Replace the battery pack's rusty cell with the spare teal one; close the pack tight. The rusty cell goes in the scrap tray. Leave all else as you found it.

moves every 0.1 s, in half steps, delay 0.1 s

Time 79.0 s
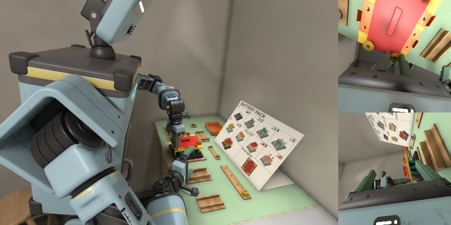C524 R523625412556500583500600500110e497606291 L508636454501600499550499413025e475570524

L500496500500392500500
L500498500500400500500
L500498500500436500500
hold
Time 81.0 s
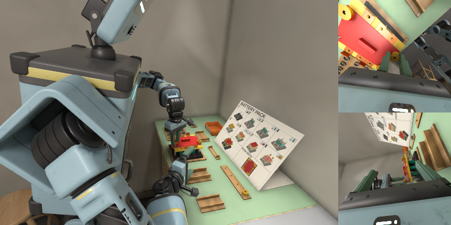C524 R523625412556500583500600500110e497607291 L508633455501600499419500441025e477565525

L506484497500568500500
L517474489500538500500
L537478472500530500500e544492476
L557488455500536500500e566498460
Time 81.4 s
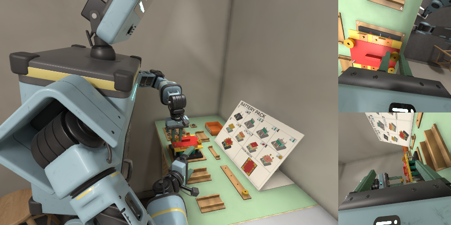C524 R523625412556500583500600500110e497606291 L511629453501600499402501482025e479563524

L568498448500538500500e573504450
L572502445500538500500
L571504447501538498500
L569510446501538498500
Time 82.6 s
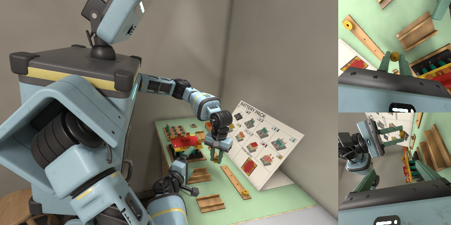C524 R523625412556500583500600500110e497606291 L555637419501600500422501563025e515568486

L568524448500538500500
L567526449501538498500
L563530454501538498500
L554534461499538497500
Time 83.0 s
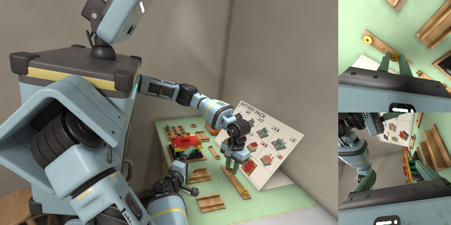C524 R523625412556500583500600500110e497606291 L570643407500600500444500583025e521570467

L534544475499532497500
L514550491501524498500
L503542499500514500500
L500528500
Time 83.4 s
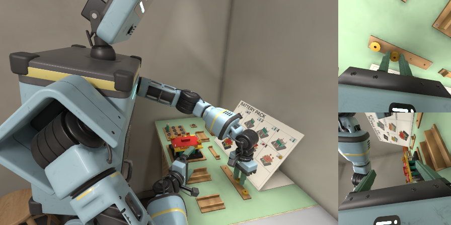C524 R523625412556500583500600500110e497606291 L576652403501600500463500593025e521574453

L500514500
hold
hold
L502504501500500500510
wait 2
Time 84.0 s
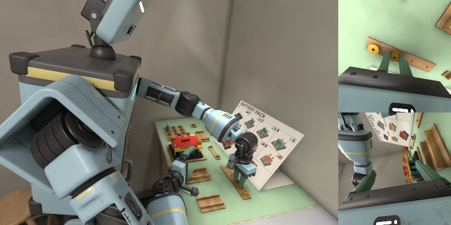C524 R523625412556500583500600500110e497606291 L576655403500600500464500593025e520576451

hold
hold
hold
L500502500
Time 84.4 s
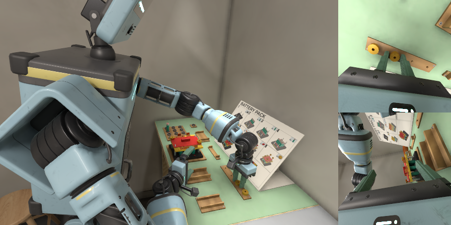C524 R523625412556500583500600500110e497606291 L576655403500600500464500593035e520576451

hold
L499484502500504500500
L496458503500510500500
L483444516500516500500
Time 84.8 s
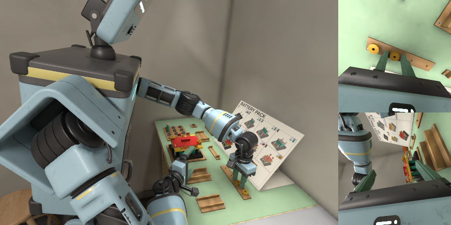C524 R523625412556500583500600500110e497606291 L576653403500600500466500594035e521576452

L458448541500522500500
L439458561500524500500
L430464569500524500500
L424466571500524500500
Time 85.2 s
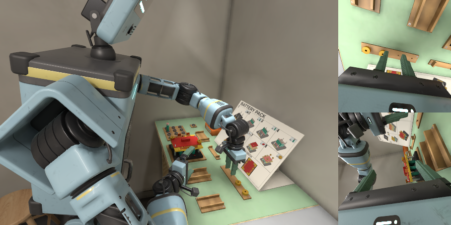C524 R523625412556500583500600500110e497606291 L566642412502600500481500598035e520569469

L421468574501524503500
L423468575501524503500
L423468575499524502500
L423470575499526502500
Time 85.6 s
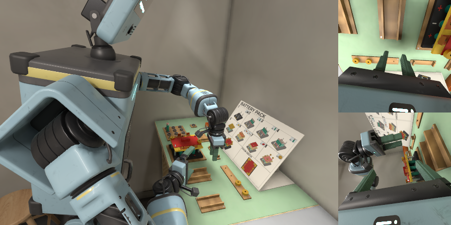C524 R523625412556500583500600500110e497606291 L550635428502600500500500600035e513564492

L423474575501526503500
L420480575501524503500
L419486577502524501500e427476575
L419492577502524501500
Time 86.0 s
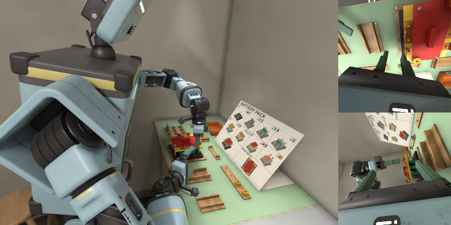C524 R523625412556500583500600500110e497606291 L533629444502600499518500598035e500559510

L420496575501524503500
L419498577501524503500
L419498577500526500500
L428504568500526500500
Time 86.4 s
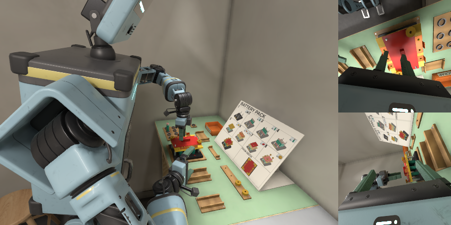C524 R523625412556500583500600500110e497606291 L515628461502600500536499593035e480555525

L446520551502528501500
L467536532502528501500
L485540515501524503500
L498532504499516502500
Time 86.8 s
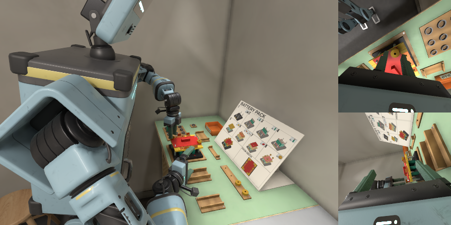C524 R523625412556500583500600500110e497606291 L505634471502600500555499584035e463554532

L500516500500508500500
L500504500
hold
hold
L501500498500506500497
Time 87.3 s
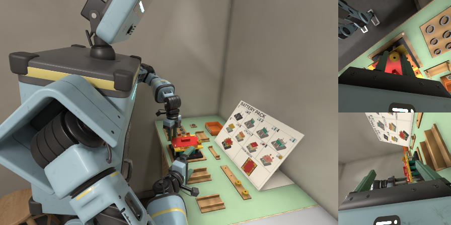C524 R523625412556500583500600500110e497606291 L505637471501600500559499580035e463556531

L499500497500510500480
L498500499500504500500
L500500500500488500500
L500500500500450500500
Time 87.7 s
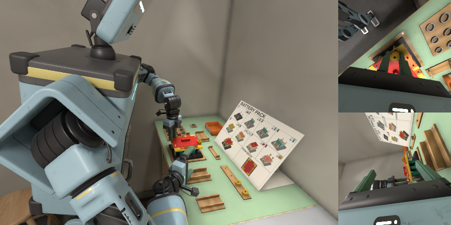C524 R523625412556500583500600500110e497606291 L505637471501600500562499578025e464556531

L500500500500412500500
L498500499500394500500e503498499
L498500499500390500500
L498498499500390500500
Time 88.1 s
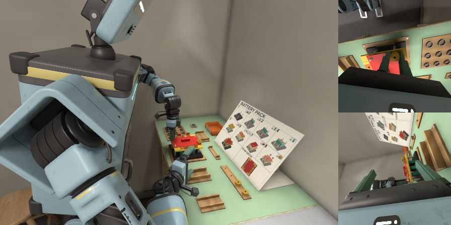C524 R523625412556500583500600500110e497606291 L505637471501600500512500599025e464556531

L498498499498390499500
L499500497498390499500
L499500497498392499500
L499500497498392499500
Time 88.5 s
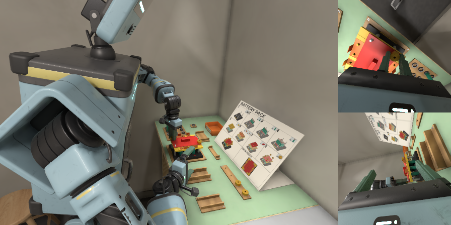C524 R523625412556500583500600500110e497606291 L505637471501600500435500576025e463557531

L499500497498392499500e500498500
L499500497498390499500
L500500496498390499500
L500500496498392499500
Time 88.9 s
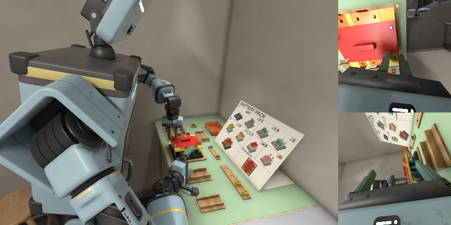C524 R523625412556500583500600500110e497606291 L505637471501600501400501504025e463557531

L500500496498392499500
L502498496498390499500
L502498496498390499500
L502498496499392497500e500498500
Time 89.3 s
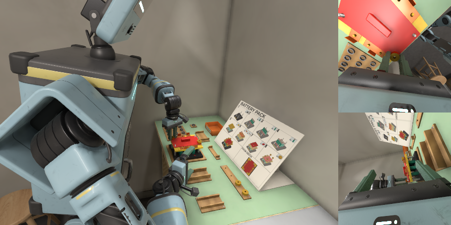C524 R523625412556500583500600500110e497606291 L505637471500600500429500429025e462559531

L502500496499392497500
L502500496498390499500
L502498496498390499500
L503500499498392499500
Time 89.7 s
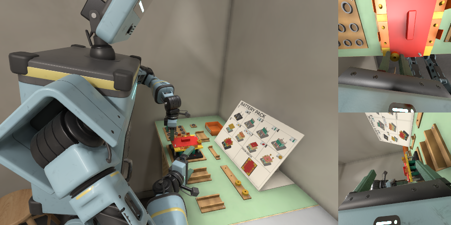C524 R523625412556500583500600500110e497606291 L505637471501600500503500400025e462559531

L503500499498392499500
L503500499498390499500e500498500
L503500499500390500500
L503498499500390500500
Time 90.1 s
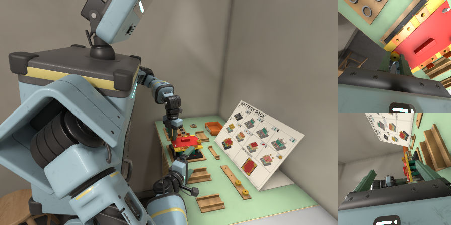C524 R523625412556500583500600500110e497606291 L505636471501600500575499434025e461560531

L501498498500398500500
L500500500501438498500
L500500500501478498500
hold
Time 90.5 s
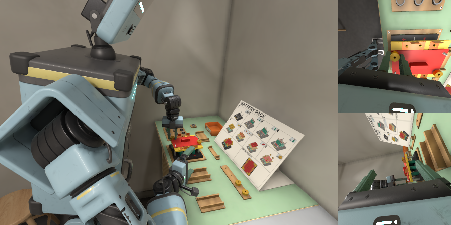C524 R523625412556500583500600500110e497606291 L505636471501600500600499496025e461560531

hold
L500500500498546499510
L500500500500592500508
L500500500500606500500
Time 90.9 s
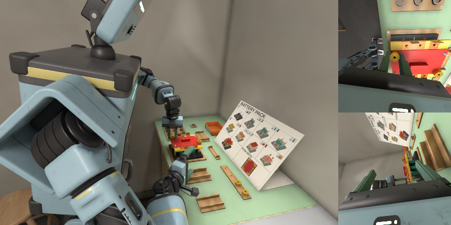C524 R523625412556500583500600500110e497606291 L505636471501600500599499485032e461560531

L500500500500608500500e504492500
L500500500501610498500
L500498500501608498500
L500500500500608500500
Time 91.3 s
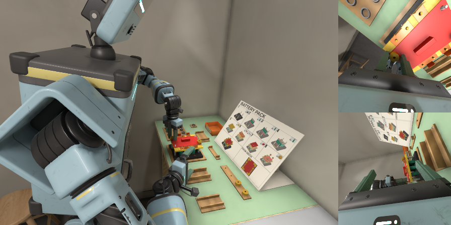C524 R523625412556500583500600500110e497606291 L505636471501600500557499418033e461559532

L502500501500608500500
L500500500500608500500
L500500500502610501500e507492499
L500500500502610501500
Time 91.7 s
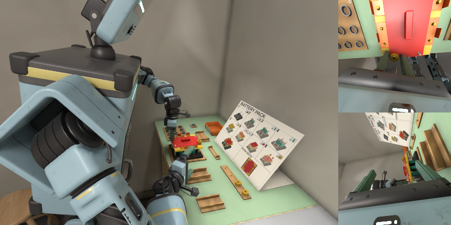C524 R523625412556500583500600500110e497606291 L505636471501600499479500402033e461559532

L500500500500608500500
L500500500500608500500
L500500500500610500500
L500500500500608500500
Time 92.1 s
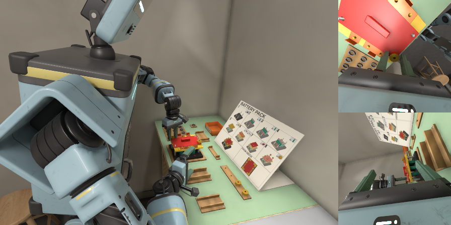C524 R523625412556500583500600500110e497606291 L505636471501600500414501449033e462558531

L500500500500608500500e504492500
L500500500500610500500
L500500500500610500500
L500500500502608501500
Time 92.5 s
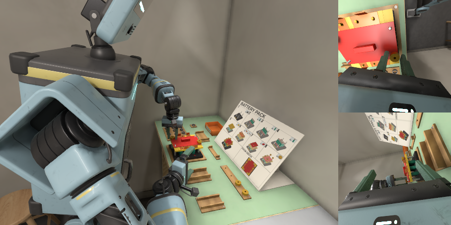C524 R523625412556500583500600500110e497606291 L505636471501600500404501528033e463557531

L500500500502608501500
L500500500500608500500
L500500500500608500500e502490501
L500500500500608500500
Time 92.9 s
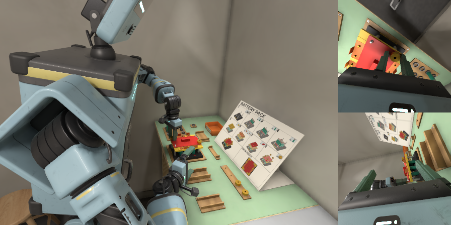C524 R523625412556500583500600500110e497606291 L505636471501600500455501589033e463557531

L502498501500608500500
L500500500502610501500
L500500500502602501500
L500500500500568500500
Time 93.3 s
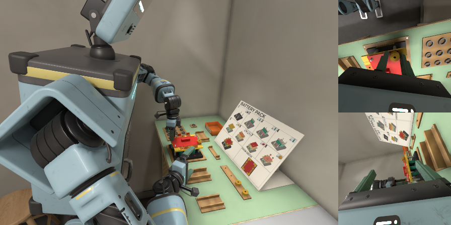C524 R523625412556500583500600500110e497606291 L505636471501600500534499594033e463556531

L500500500500532500483
L500500500500508500500
L500500500500488500500
L500500500500448500500
